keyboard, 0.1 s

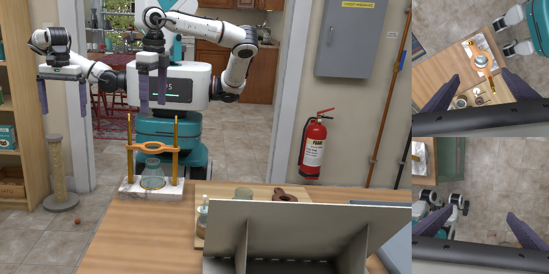R -485 376 1171, 0 100 0, -100 0 6, 128. L -148 295 1034, -1 100 1, 34 -1 94, 100. Base. Camera 608, 2 36 93, 100 -5 0

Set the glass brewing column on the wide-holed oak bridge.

L> d11 r1 s18 q4 j1
